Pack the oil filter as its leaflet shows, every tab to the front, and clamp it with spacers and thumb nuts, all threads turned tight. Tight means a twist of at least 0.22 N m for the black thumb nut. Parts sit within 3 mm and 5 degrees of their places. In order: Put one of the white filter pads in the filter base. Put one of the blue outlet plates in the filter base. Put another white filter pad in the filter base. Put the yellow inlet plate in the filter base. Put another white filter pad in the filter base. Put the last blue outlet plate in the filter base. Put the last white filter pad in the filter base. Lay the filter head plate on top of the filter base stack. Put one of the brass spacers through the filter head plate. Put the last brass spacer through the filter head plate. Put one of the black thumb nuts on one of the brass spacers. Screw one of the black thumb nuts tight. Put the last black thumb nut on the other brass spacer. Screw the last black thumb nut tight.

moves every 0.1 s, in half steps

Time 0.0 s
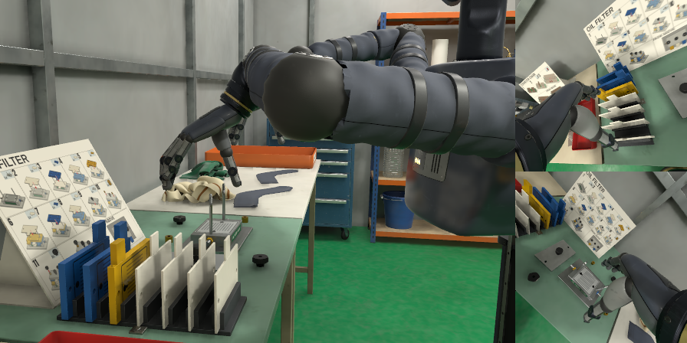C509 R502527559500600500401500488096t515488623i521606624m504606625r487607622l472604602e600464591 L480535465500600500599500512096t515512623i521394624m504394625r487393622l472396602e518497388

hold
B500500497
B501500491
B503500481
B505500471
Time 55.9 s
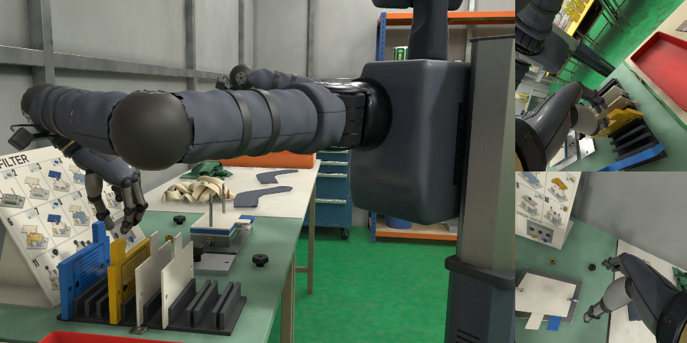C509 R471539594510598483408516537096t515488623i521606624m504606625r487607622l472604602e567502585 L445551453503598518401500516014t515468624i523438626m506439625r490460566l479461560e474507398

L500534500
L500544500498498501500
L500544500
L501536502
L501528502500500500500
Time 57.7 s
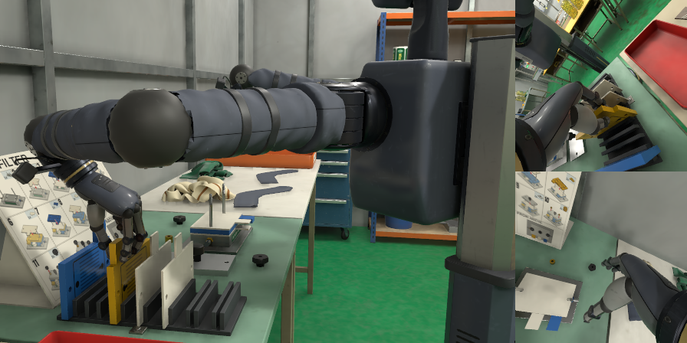C509 R471539594510598483408516537096t515488623i521606624m504606625r487607622l472604602e567502585 L445563453502599517401500515009t515467625i524443626m506442626r490460566l479461560e473507398

Lt500492498i499505498m500503498
Lt502476491i497512496m499509495r500499498l500500498
Lt505462481i496519492m499515490r500500497
Lt506460478i495521490m499518489l501500497
Li495522489m498519489r500500497l501499497
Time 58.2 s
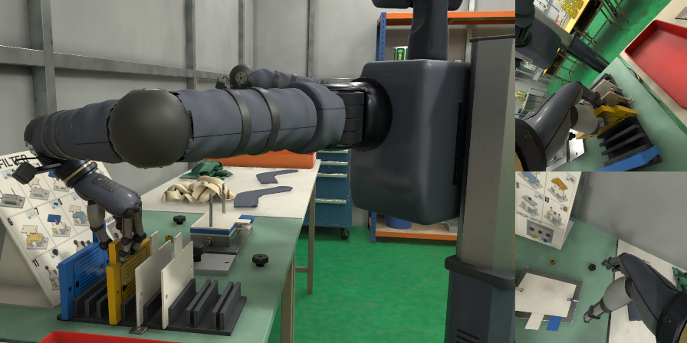C509 R471539594510598483408516537096t515488623i521606624m504606625r487607622l472604602e567502585 L445563453502599517401500515005t516465624i526445626m508444625r491460563l479461558e473507398

Lt504461479r500500497
Ll500500498
Lr500500497l500500498
hold
Lt506461479r499499497l500499498
L500498503
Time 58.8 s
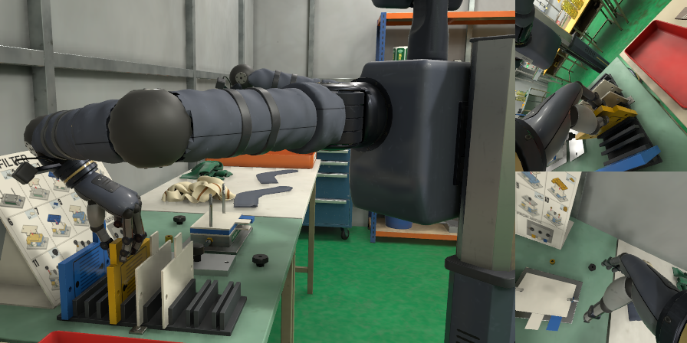C509 R471539594510598483408516537096t515488623i521606624m504606625r487607622l472604602e567502585 L445563453502599517401500515005t515465624i523444626m507444625r490460559l479460553e473507398

hold
Lr500499499l500499498
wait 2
Lr500499499l502503503
Ll502503503
hold
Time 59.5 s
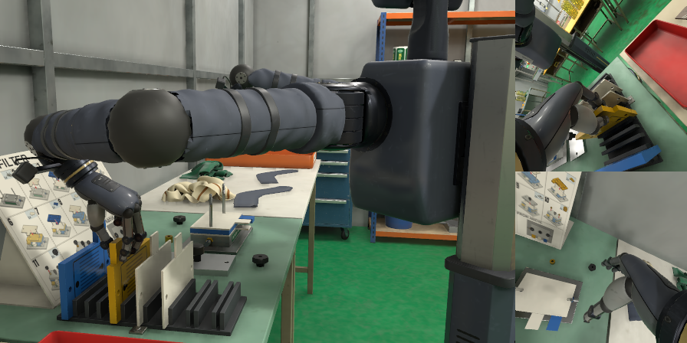C509 R471539594510598483408516537096t515488623i521606624m504606625r487607622l472604602e567502585 L445563453502599517401500515005t515465624i523444626m507444625r490458557l479462554e473507398

hold
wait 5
L502486499
L500472497
L502468499
L501466502
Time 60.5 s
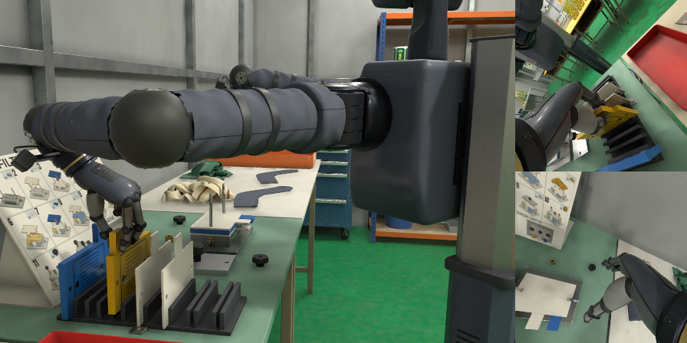C509 R471539594510598483408516537096t515488623i521606624m504606625r487607622l472604602e567502585 L445558453502599517401500515005t515465624i523444626m507444625r490458557l479462554e474506398

L501462507500500503500
L504460517501500507500
L510464549503500516500
L517468581505500525500
L522476600506498529500
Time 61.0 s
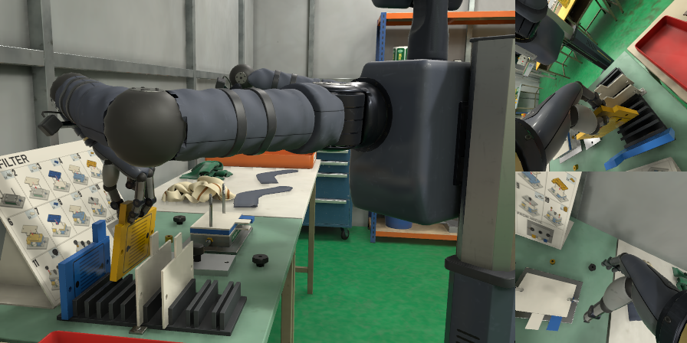C509 R471539594510598483408516537096t515488623i521606624m504606625r487607622l472604602e567502585 L447549466488597519402485515005t515465624i523444626m507444625r490458557l479462554e472506400

L529486604508498530500
L533492606508500530500
L536494603509500532500
L538496602509498532500
L542498601507498533500
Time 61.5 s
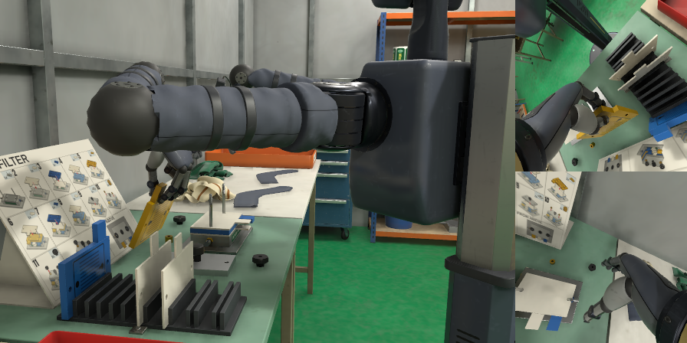C509 R471539594510598483408516537096t515488623i521606624m504606625r487607622l472604602e567502585 L455547495459588524411456512005t515465624i523444626m507444625r490458557l479462554e462505412

L548498601509500535500e460486579
L549500600509500535500e460482592
L550500595508500538500e463484601
L549500587508500538500e471482614
L549500582508500538500
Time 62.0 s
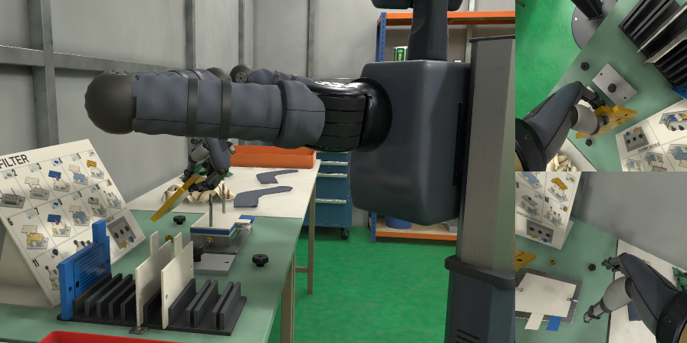C509 R471539594510598483408516537096t515488623i521606624m504606625r487607622l472604602e567502585 L467546521432567529431428508005t514465624i523444626m507444625r490458557l479462554e452500439

L548502575508498538500
L549504566510498536500
L546504560510500536500
L544506554507500536500
L542506549507500536500
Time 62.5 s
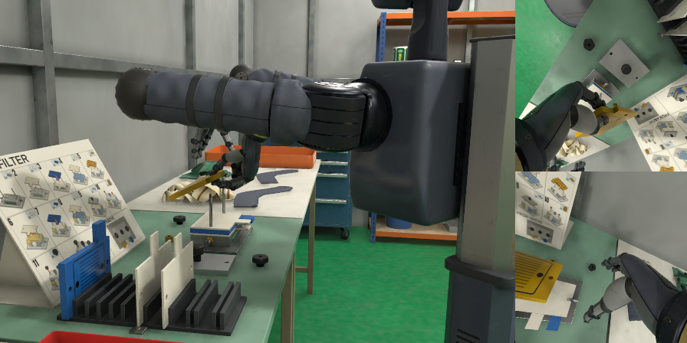C509 R471539594510598483408516537096t515488623i521606624m504606625r487607622l472604602e567502585 L479546539413538531460408501005t514465624i523445626m507444625r490458557l479462554e452498474

L541506544508500538500e540486614
L540508540508500538500e554466612
L537510537508500538500e562458605
L535512531507500536500e572460599
L528512523506498532500e573470585
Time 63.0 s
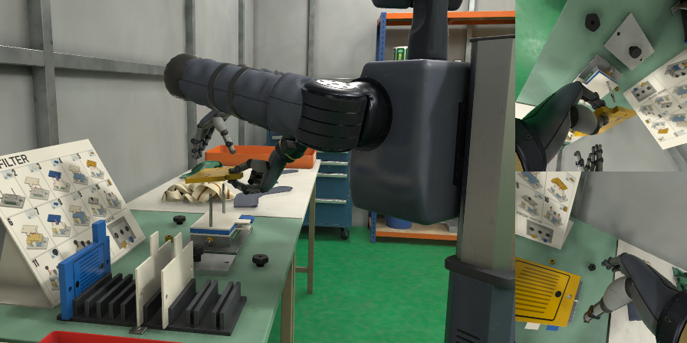C509 R471539594510598483408516537096t515488623i521606624m504606625r487607622l472604602e567502585 L489548549405503532494400494005t514465624i523445626m507444625r490458557l479462554e468490504

L520514517505498527500e559494565
L513514510503500519500
L510514505502500511500
L504508502502500506500
hold
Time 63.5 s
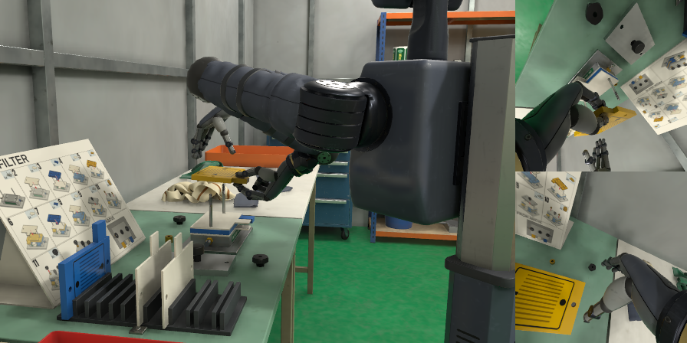C509 R471539594510598483408516537096t515488623i521606624m504606625r487607622l472604602e567502585 L491551552406490532508401492005t514465624i523445626m507444625r490458557l479462554e477491515

hold
hold
L500500500
L499500498
hold
hold
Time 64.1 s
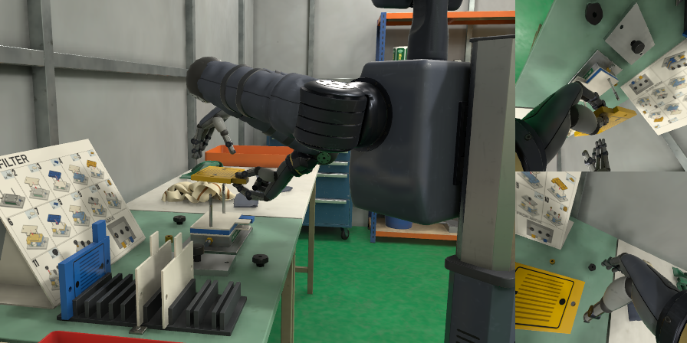C509 R471539594510598483408516537096t515488623i521606624m504606625r487607622l472604602e567502585 L491551551406490532507401492005t514465624i523445626m507444625r490458557l479462554e477491515

hold
L497512500502496496500
L494524502502494490500
L496524501
L497518500500498497500
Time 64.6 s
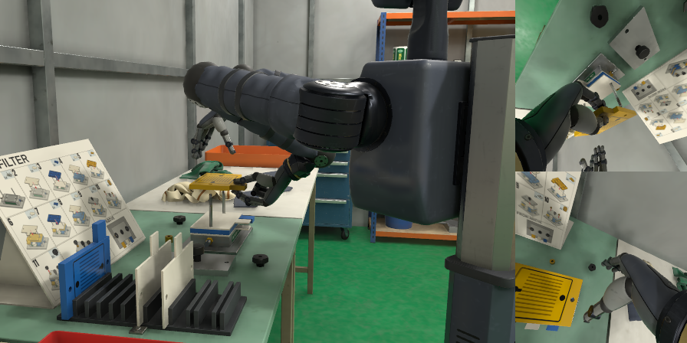C509 R471539594510598483408516537096t515488623i521606624m504606625r487607622l472604602e567502585 L490556551404495529503400491005t514465624i523445626m507444625r490458557l479462554e476493514

L500510500
hold
L502500499
hold
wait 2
L501504502
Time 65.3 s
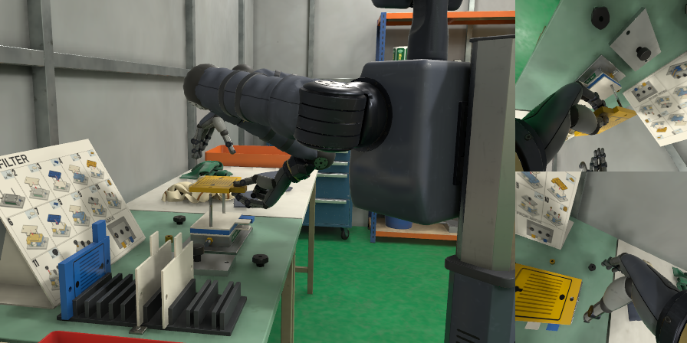C509 R471539594510598483408516537096t515488623i521606624m504606625r487607622l472604602e567502585 L490557551404495528502400492005t514465624i523445626m507444625r490458557l479462554e476494515

L501510502498502501500
L503512500
L502512499
L500514500
L500512500
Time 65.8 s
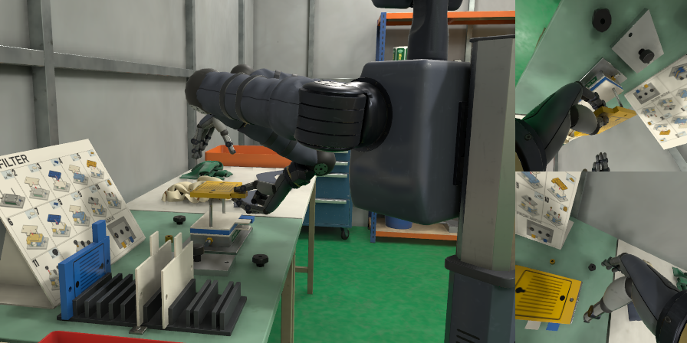C509 R471539594510598483408516537096t515488623i521606624m504606625r487607622l472604602e567502585 L490560552405495529503400493005t514465624i523445626m507444625r490458557l479462554e476497516

L500506500
hold
hold
L502516499
L502534499
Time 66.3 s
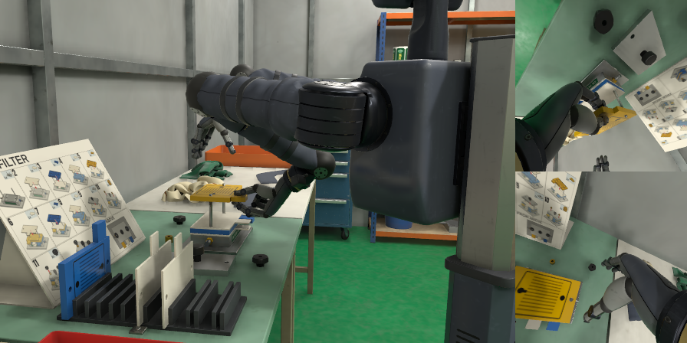C509 R471539594510598483408516537096t515488623i521606624m504606625r487607622l472604602e567502585 L491564552404495529503400493005t514465624i523445626m507444625r490458557l479462554e477498516

L500544500
L500546500500498500500
L502540499500498497500
L502530499499500493500
L500524500501500492500
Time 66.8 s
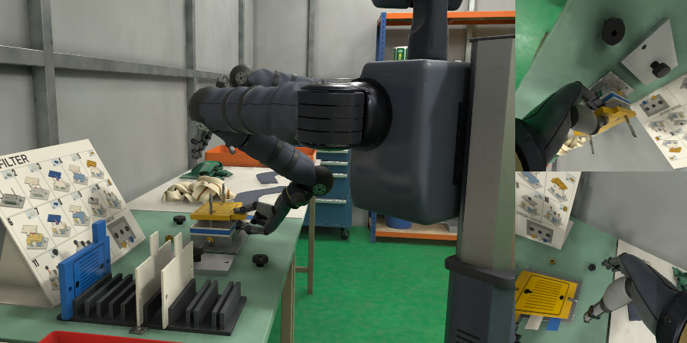C509 R471539594510598483408516537096t515488623i521606624m504606625r487607622l472604602e567502585 L490574552404499528499400493005t514465624i523445625m507444625r490458557l479462554e477506517

L500520500501500492500
L500510500
L500502500
L502500499500500500500
hold
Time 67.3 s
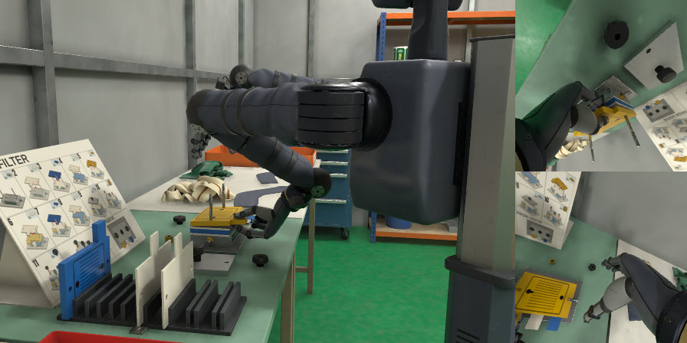C509 R471539594510598483408516537096t515488623i521606624m504606625r487607622l472604602e567502585 L490577552404502528496400493005t514465624i523445625m507444625r490458557l479462554e476507516

hold
L500498500
L500498500500500500500t503479492i498511495m499510495l500500501
Lt499500500i500501500m500501500l500500501
Lt500501500i500498500m500499500l501500500
Lt500502500i500497500m500497500l501500500
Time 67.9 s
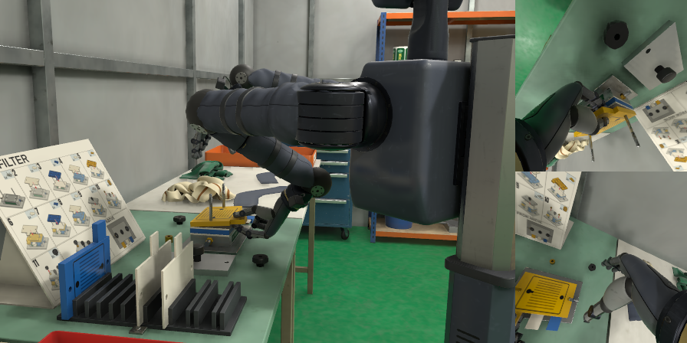C509 R471539594510598483408516537096t515488623i521606624m504606625r487607622l472604602e567502585 L490577552404502529496400494009t513467625i523444626m507443626r490458556l479462554e476507516

Lt500502500i500496500m500496500
Lt501506500i500492500m500493500r500501502l500500501
Lt501504500i501492500r500503503l500500503
Li501493499r500501506
Lt501500500i501498500r500501504
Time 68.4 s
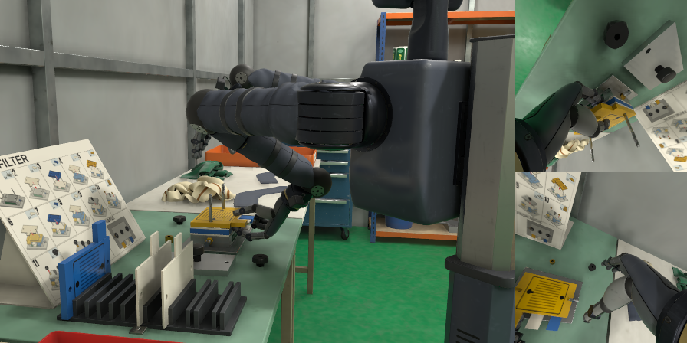C509 R471539594510598483408516537096t515488623i521606624m504606625r487607622l472604602e567502585 L490577552404502528496400494023t514472624i523434625m507434626r490460560l479462556e476507516

Li500501500m499500499r500500503l500500502
Li500502500m499501499r500500502
Lr500500502
Lr500500502l500499501
Lm500502500r500500502
Lr500500502l500499501
hold
Lm500502499
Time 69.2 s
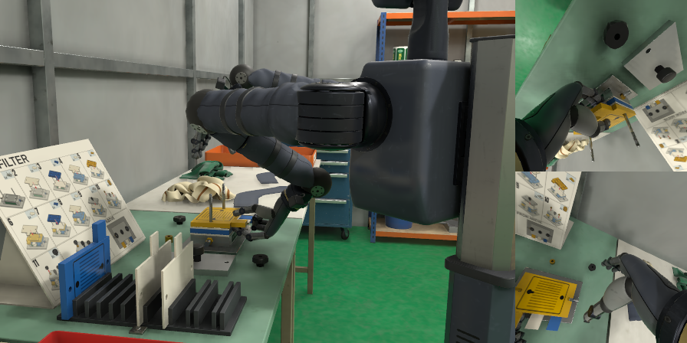C509 R471539594510598483408516537096t515488623i521606624m504606625r487607622l472604602e567502585 L490577552404502528496400494022t515472624i523435625m506435625r490460566l478461559e476507516

hold
hold
L523498496
L543494492500502497500m501502500
L547478491499504490500
L535460488499504480500
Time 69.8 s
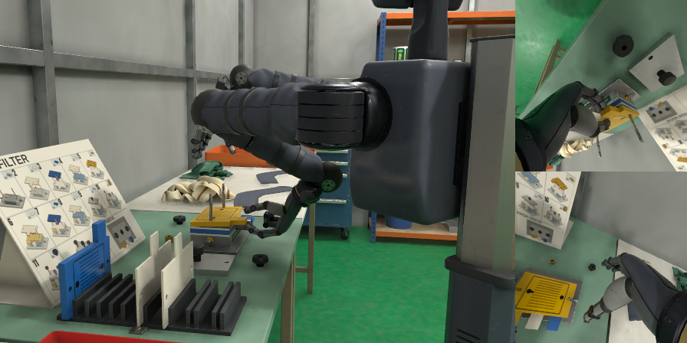C509 R471539594510598483408516537096t515488623i521606624m504606625r487607622l472604602e567502585 L499573550405507530491401494021t515472624i524435625m507436625r490460566l478461559e478507518

L507450484498506464500e449448449
L480450477498508452500m499499500e421444407
L467454473498508446500
L458458470497510444500
L454462465498510446500
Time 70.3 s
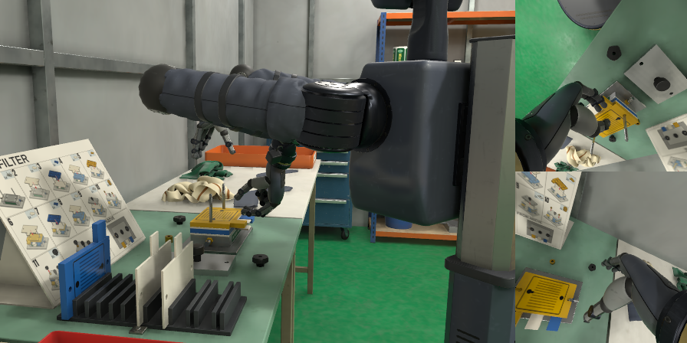C509 R471539594510598483408516537096t515488623i521606624m504606625r487607622l472604602e567502585 L493563543421549537446416499021t515472624i523435625m506435625r490460566l478461559e459496491

L453464461498510446500
L450466454497510444500
L445466445497510444500
L441468432498510446500
L441468422498510446500
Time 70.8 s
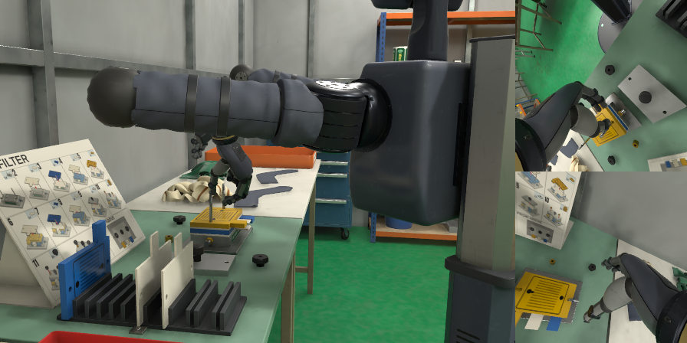C509 R471539594510598483408516537096t515488623i521606624m504606625r487607622l472604602e567502585 L480554528460582542412453507021t515472624i523435625m506435625r490460566l478461559e451498444

L443470409498508449500
L445472399499508453500
L453476393497508460500
L463480389497506469500
L472484387496504474500
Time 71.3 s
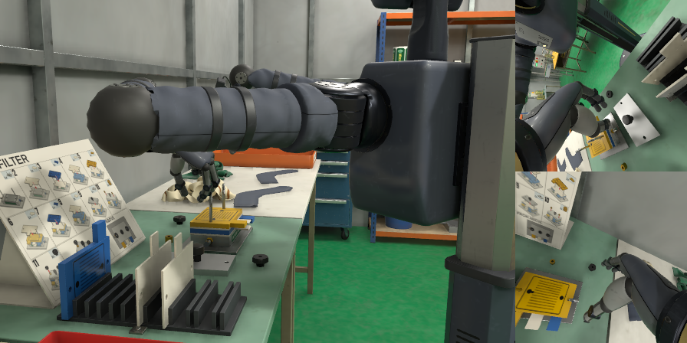C509 R471539594510598483408516537096t515488623i521606624m504606625r487607622l472604602e567502585 L469548500495590543402489513021t515472624i523435625m506435625r490460566l478461559e462505412

L479486384497502479500
L488490381498502486500e565522426
L495496383498502491500
L504502394498502494500
L508508408496502495500
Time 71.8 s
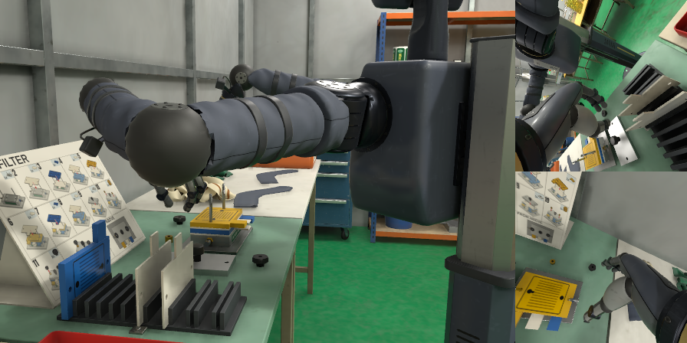C509 R471539594510598483408516537096t515488623i521606624m504606625r487607622l472604602e567502585 L468546469506590543401499515021t515472624i523435625m506435625r490460566l478461559e480510392

L508514435
L506516461
L503512482
hold
hold
hold
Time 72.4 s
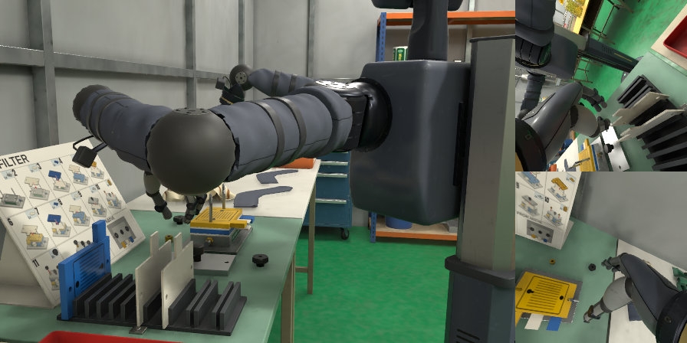C509 R471539594510598483408516537096t515488623i521606624m504606625r487607622l472604602e567502585 L469549462506591542401500516021t515472624i523435625m506435625r490460566l478461559e487512387

L500516500t500496500i500501500m500501500
L500534500t501487497i499505499m500506498r500500498l501500499e503504497
L500544500t500495499i500502500m500502499r499500500l501500500e503504497
L500544500t500502500m500500501r500500501e503500497
L500536500l500500501
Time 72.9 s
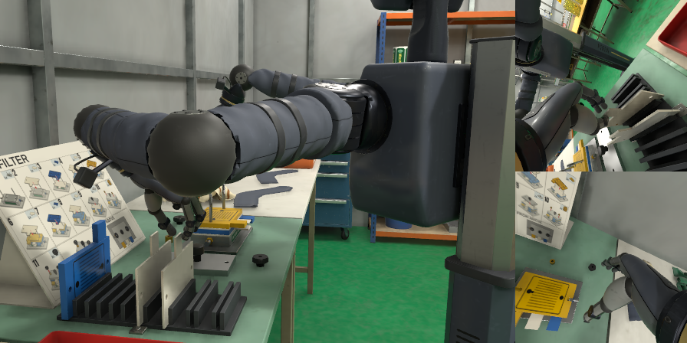C509 R471539594510598483408516537096t515488623i521606624m504606625r487607622l472604602e567502585 L469557462507591542401500516012t515465623i523438625m506438624r490460565l479461559e487512387

L500528500m500499501
L502516499499500498500
Li500499500
hold
hold
Lt500496500i500504500m500505500
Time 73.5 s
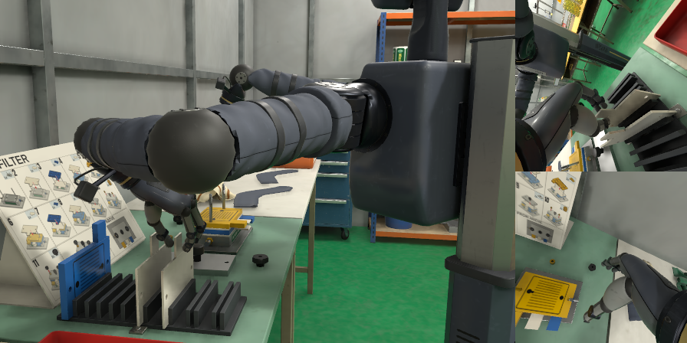C509 R471539594510598483408516537096t515488623i521606624m504606625r487607622l472604602e567502585 L469561462507591541401501516017t515469624i523437625m506437625r490460566l479461560e487511387

hold
Li500504500m500505499
Lt500497500i500504500m500505499
Lt500497500i500504500m500505500
Lt500497500i500504500
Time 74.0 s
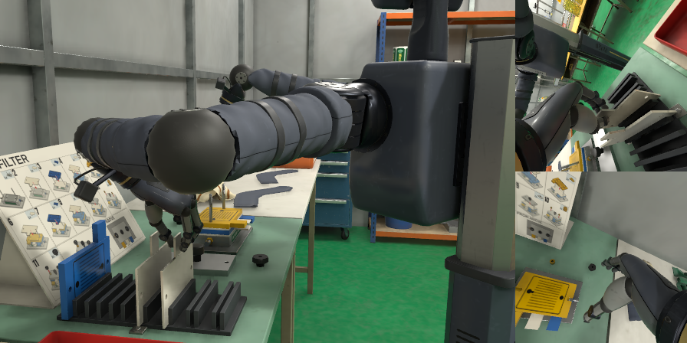C509 R471539594510598483408516537096t515488623i521606624m504606625r487607622l472604602e567502585 L469561462507591541401501516004t515464624i524444625m506446625r490460566l479461560e487511387

Lt500497500i500505500m500504500
Lt500500501i500505500m501500500
Lt499500500i500502500m500501500
Lt501484494i498505497m499507496r500500498l500500499
Lt504469485i497512494m498514492r500500497l500500497
